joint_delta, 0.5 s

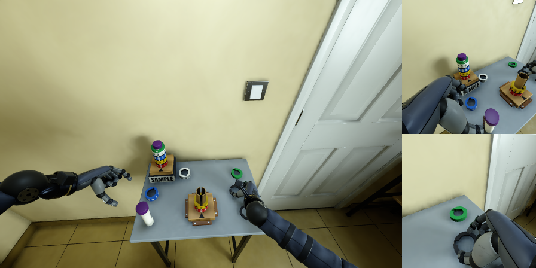R joints 5 36 -40 110 -15 -62 119, 508 -196 22, 47 40 -79, 64 -77 0, 26, tips 15 18 124, 15 73 125, 6 44 66, -10 40 59, -21 40 53. L joints 26 87 -42 127 84 -33 35, 421 242 216, -10 -49 -87, -98 20 0, 51, tips 15 -2 124, 15 -92 125, 6 -44 74, -10 -40 66, -22 -39 59. Torso joints 744. Base. Camera 135 -5 685, 76 -4 -64, -6 -100 0

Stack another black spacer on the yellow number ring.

R521555497553585525428485t500506499i500494499m500501498r500502499l500501499 L500500500500500500500499t500501500i500499500m500500500r500500500l500500500 B500500500
